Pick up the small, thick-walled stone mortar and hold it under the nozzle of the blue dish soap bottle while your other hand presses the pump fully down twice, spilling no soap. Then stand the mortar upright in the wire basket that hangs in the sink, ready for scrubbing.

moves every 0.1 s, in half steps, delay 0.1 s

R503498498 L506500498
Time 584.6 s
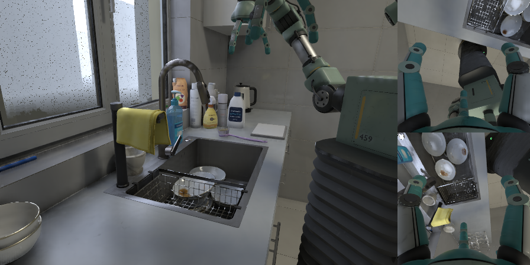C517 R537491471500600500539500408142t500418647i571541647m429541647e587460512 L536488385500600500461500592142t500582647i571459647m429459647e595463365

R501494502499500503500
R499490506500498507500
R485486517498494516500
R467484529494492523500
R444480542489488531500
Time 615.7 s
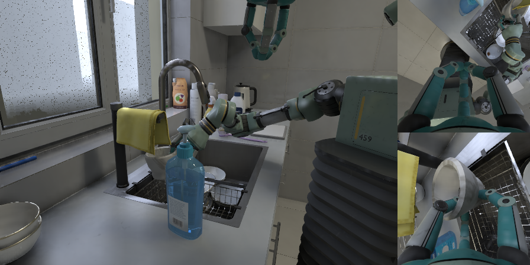C517 R481581439429569484568573511034t500502641i529522648m470521648e548567508 L530497382494599509417490554000t500508647i506497648m493497647e592466348

R589480436497456499500 L481520493516456499500
R586472438498456501500 L479520494516456499500
R582462443498454504500 L479520494518456498500
R577452446496454505500 L478520493517456496500
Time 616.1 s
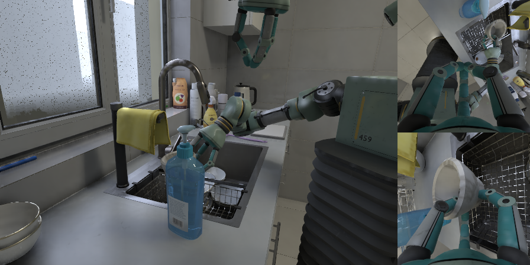C517 R496578428436568466563573528033t500502641i529522648m470521648e549567510 L526500382492598517405487529000t500508647i506497647m493497647e590470344

R571444451497454507500 L477520494517456496500i494503497
R564434452498454508500 L477518494517456496500m505503497
R558426454498456511500 L475520495518456495500
R550420452495456511500e480480484 L475520495520456494500
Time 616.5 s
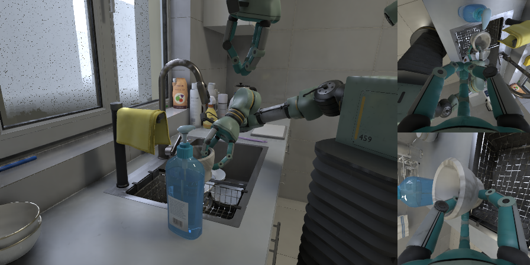C517 R507568419445566449550575543033t500502641i529522648m470521648e547562510 L521504381489596524401488502000t500508647i506497647m493497647e587474341

R539416447495458511500e473482474 L475520495520456494500
R525422447495464511500 L475518495518456495500
R510440450497474509500 L475518495518458495500
R501462461497486507500 L473520496520458494500
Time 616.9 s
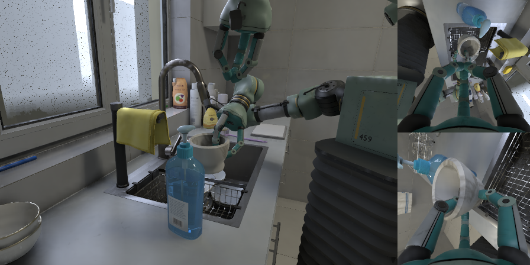C517 R512556410454562436535579551034t500502641i529522648m470521648e542558505 L515508381485594532403493475000t500508647i506497647m493497647e585479337

R495480474 L473520496520458494500t500497498i495503497
R497488488 L472520497522458493500
R501492494 L473520499522458493500
R503492498 L473520499522458493500m505503497
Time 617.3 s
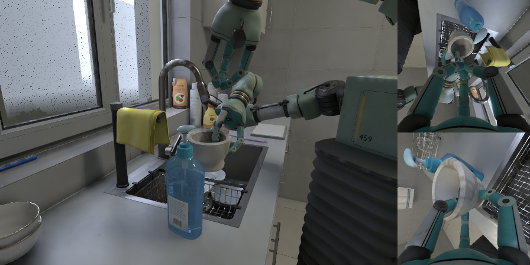C517 R510554407455561435533579551034t500502641i529522648m471521648e540558502 L509512381481590539413502452000t500508646i506497647m493497647e583484334

L473520496521458496500i495503497
R504492499498498501500 L472520494521458496500
R504494499 L471522496521458496500
L470522498524458496500
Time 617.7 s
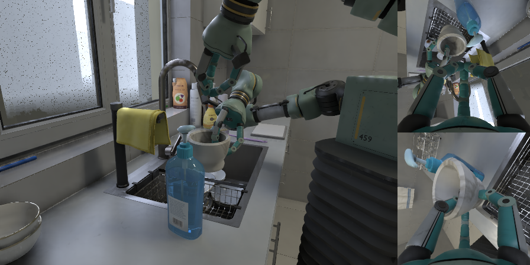C517 R511554406456561434533579551033t500502641i529522648m471521648e540558502 L503515380473585544428512432000t500509647i506497647m493497647e581489329

L470524498524458496500
L470524498523458499500
R504492499 L470526498523458499500
L470526498522460500500
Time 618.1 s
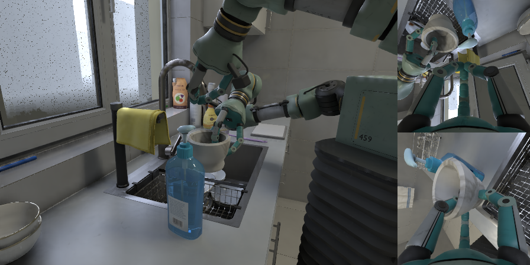C517 R510554407456561434533579551034t500502641i529522648m471521648e540558502 L497520380463580548447524419000t500509647i506497647m493497647e580495325

L473528499522464500500
L480526499517472501500
L490520499510482501500
L497512499506490501500m504503497
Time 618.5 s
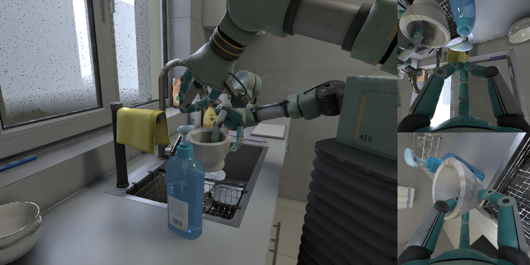C517 R510554406456561434533579551034t500502641i529522648m470521648e540558502 L492525380454575548462533413000t500509647i506497647m493497647e580501321

hold
hold
hold
hold
hold
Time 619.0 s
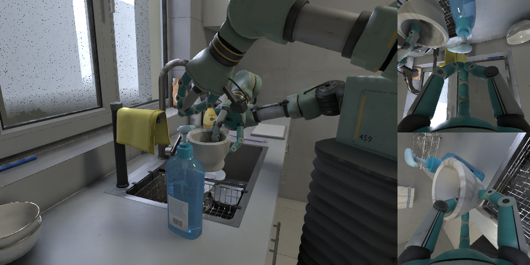C517 R510554407456561434533579551034t500502641i529522648m470521648e540558502 L491526381453574548464534413000t500509646i506497647m493497647e580502321

R504494499 L506496498
L511494498
hold
R504494499497500502500
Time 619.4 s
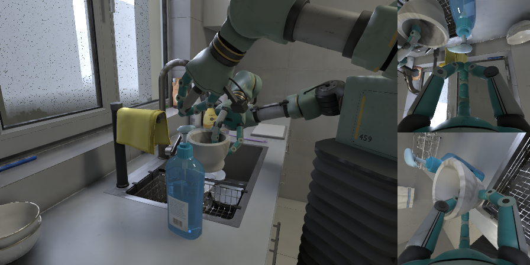C517 R510554406456561434533579551033t500502641i529522648m470521648e540558502 L492525380453574548464534413000t500509646i506497647m493497647e580502320

hold
hold
hold
R496492498497496499500
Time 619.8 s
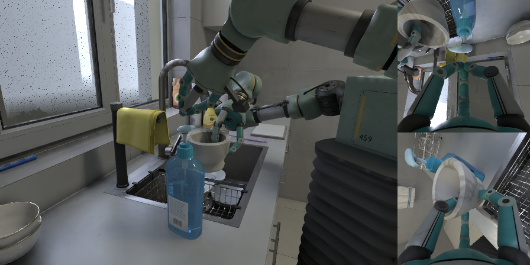C517 R510554406455560434533580551034t500502641i529522648m470521648e541559502 L492525380453574548464534413000t500509646i506497647m493497647e580501320

R488490496497492499500 L504498499
R480490492497488499500 L504502499
R477490487497486499500 L502506499
R481490486 L502516499
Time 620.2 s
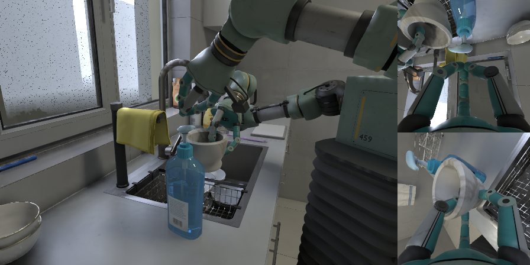C517 R507554405460560431531580552034t500502641i529523648m471521648e540559502 L492526380453574548464534413000t500509646i506497647m493497647e580502320

R491492489498494501500 L502522499499500498500
R498492494 L503530501
L503530501t500497498i496502497
L504532499
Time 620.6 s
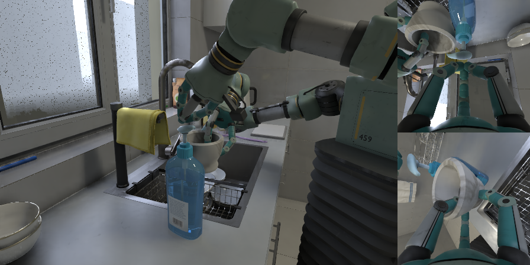C517 R505554404462560430529580553034t500502641i529523648m471521648e540560500 L491531381454575548464533413000t500509646i506497647m493497647e579504320

L504532499
L507536500500502500500t500493497i490506494m510506494
L506538501t500483491i477514483m523513483
R503494498 L504536499t500475483i468520469m533519469
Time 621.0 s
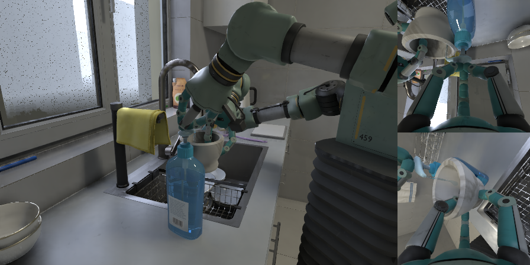C517 R505553404462560430529580553034t500502641i529523648m471521648e540560500 L491535380453574548463533413000t500505645i505496646m494496646e580507318

L506534501i467521468m534520468
Lt500476483
hold
Li468522469
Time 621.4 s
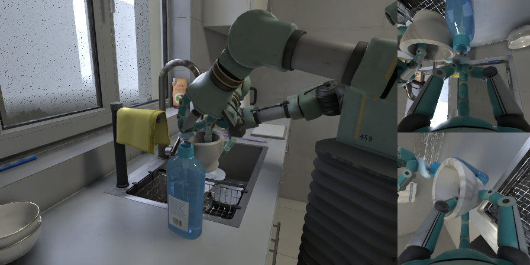C517 R506553404462560430529580553034t500502641i529523648m471521648e540560500 L491536380452573548463533413000t500503644i504494646m494496646e580509317

Lt500477484
L504524502
hold
hold
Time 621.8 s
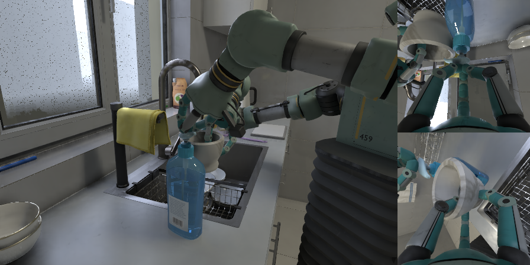C517 R506553404462560430529580552034t500502641i529523648m471521648e540560500 L491536380452573549463533413000t500503644i503494646m494496646e579509317

hold
hold
hold
hold
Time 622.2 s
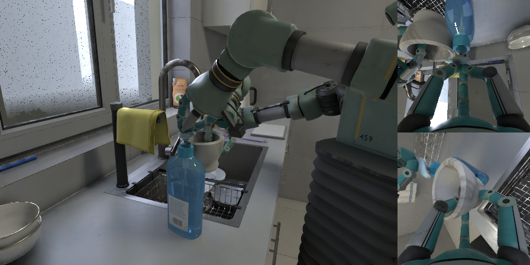C517 R506553404462560430529580552034t500502641i529523648m471521648e540560500 L491536380452573549463533413000t500503643i503494646m494496646e579509317

hold
hold
L506514501
L506504501
